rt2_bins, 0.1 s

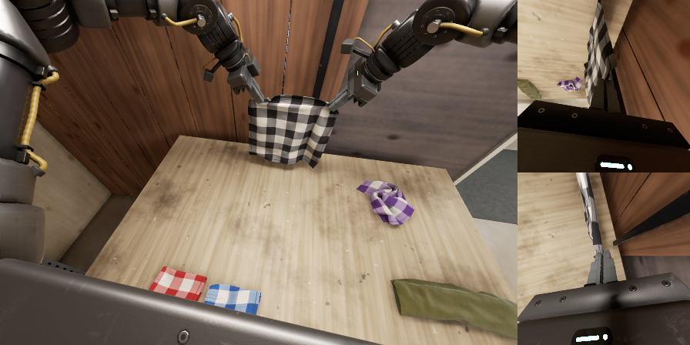R 669 -105 1133, 23 44 -87, 97 -5 24, 2. L 668 114 1134, 24 -43 -87, 97 6 23, 2. Base. Camera 126 14 1447, 63 12 -77, 18 -98 0

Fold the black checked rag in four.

0 128 128 126 128 128 128 250 128 128 125 128 128 128 255 128 128 128
